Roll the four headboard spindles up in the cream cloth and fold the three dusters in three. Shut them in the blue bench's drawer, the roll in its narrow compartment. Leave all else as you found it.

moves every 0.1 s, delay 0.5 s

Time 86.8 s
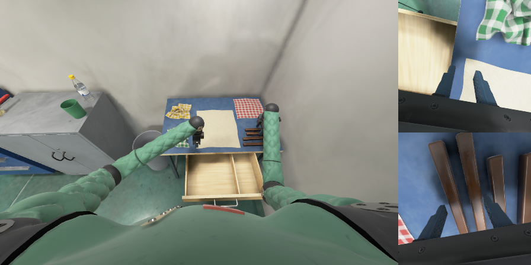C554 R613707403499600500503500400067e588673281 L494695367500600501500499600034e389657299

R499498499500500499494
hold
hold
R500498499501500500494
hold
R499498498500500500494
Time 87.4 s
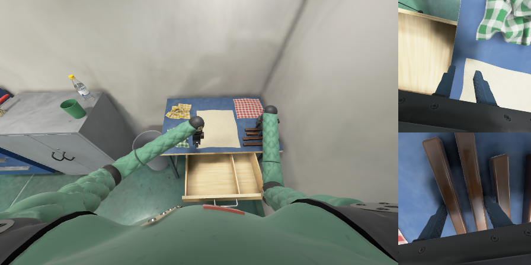C554 R613711403500600500503500400067e588673281 L494695367500600501500499600034e389657299

hold
R499498499500500500494
hold
R499498499500500500494
hold
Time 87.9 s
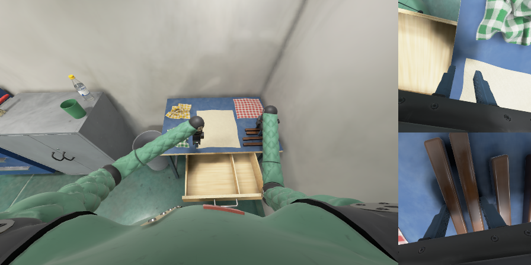C554 R613711403500600500503500400055e588674280 L494695367500600501500499600034e389657299

R499498499500500500494
hold
hold
hold
hold
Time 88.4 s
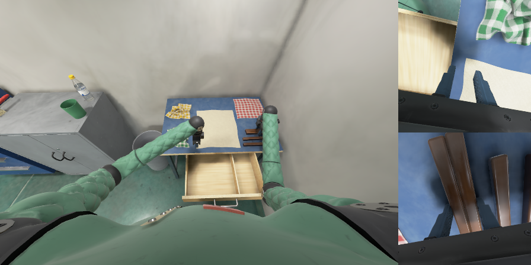C554 R613711403500600500503500400043e588674280 L494695367500600501500499600034e389657299

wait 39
R498488500
R497478500
R495476500
R492481500e495498510
R487488500e491499509
R481493501e489499508
R474496501e486500506
R467496500e482502506
R460497500
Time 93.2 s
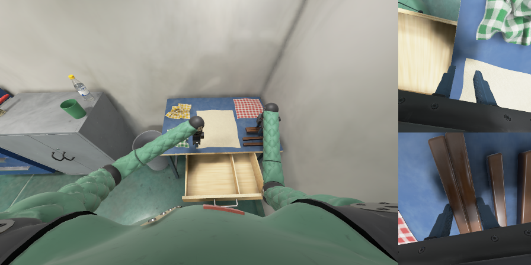C554 R612705403500600500503500400043e588673281 L494695367500600501500499600034e389657298

R454497500500501500500
R452497500
R448497500e470501506
R449497501e469500506
R446497501e469500507
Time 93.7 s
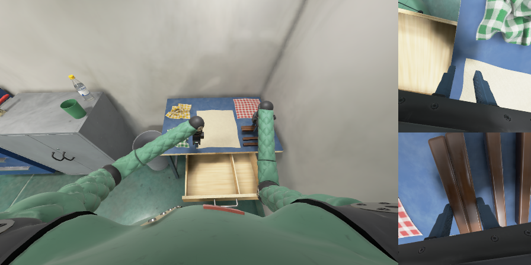C554 R601702404500600500502500400043e582674282 L494695367500600501500499600034e389657298

R449498500e472500507
R452498500500501500500e473499506
R458497500e476497507
R461498500e478497507
R465500500e481497506
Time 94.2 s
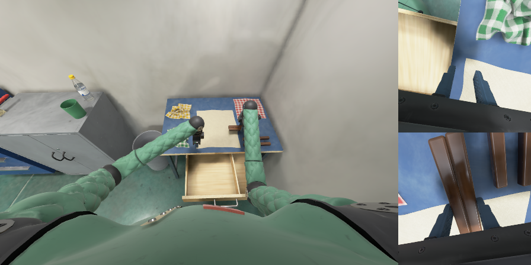C554 R576701405500600500502500400043e568676282 L494695367500600501500499600034e389657298

R467503500e481497506
R470505500
R470508500
R479508500
R485509499
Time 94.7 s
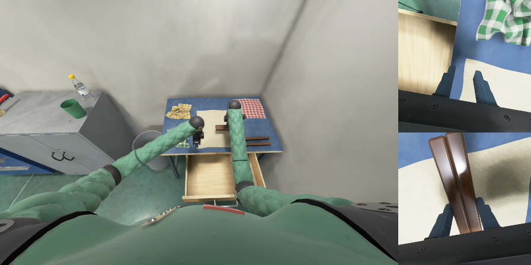C554 R552701406500600500501500400043e555676283 L494695367500600501500499600034e390657298

R492508499
R498507499
R501507499
R501506499
R501503499
